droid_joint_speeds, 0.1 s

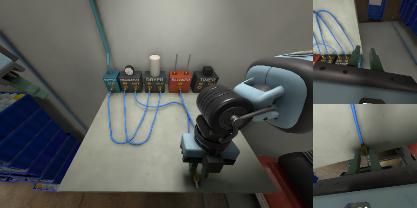R joints 148 34 -110 134 -59 71 93, 287 -116 38, -30 1 -96, -6 -100 1, 25. L joints 152 71 -88 120 -75 96 -146, 441 327 195, 28 -9 -96, 30 95 0, 25. Torso joints 335. Base. Head 0 45. Camera 219 0 377, 70 0 -71, 0 -100 0

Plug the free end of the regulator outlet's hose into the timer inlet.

[-0.03, 0.04, -0.01, -0.02, 0.00, -0.02, -0.02, 0.78, 0.00, -0.01, 0.00, -0.01, 0.00, 0.00, 0.00, 0.77, 0.000, 0.000, 0.000, 0.00, 0.00, 0.00]
